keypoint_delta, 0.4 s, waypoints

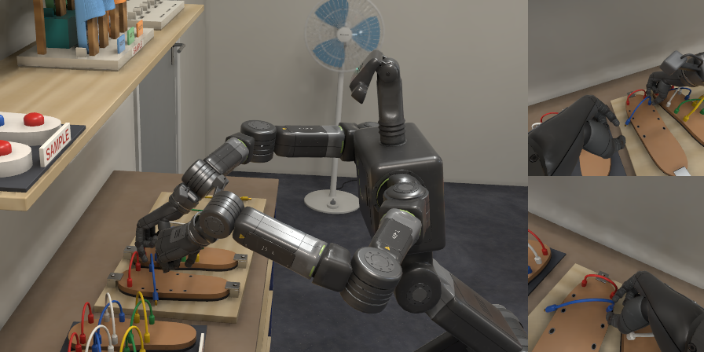R -238 839 1579, -4 97 -24, -98 1 17, 10, tips 15 29 125, 15 64 126, 7 44 74, -10 40 66, -22 39 60. L -156 761 1416, 5 88 47, 99 0 -10, 9, tips 15 -29 124, 15 -64 125, 6 -43 74, -10 -40 66, -22 -39 59. Base. Camera 911, 1 37 93, 100 -3 0

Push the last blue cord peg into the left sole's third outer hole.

R517451548503493476494493476t500500500i500500500m500500500r500500500l500500500 L501500500499500499499500499t500500500i500500500m500500499r500500500l500500500 B500500500
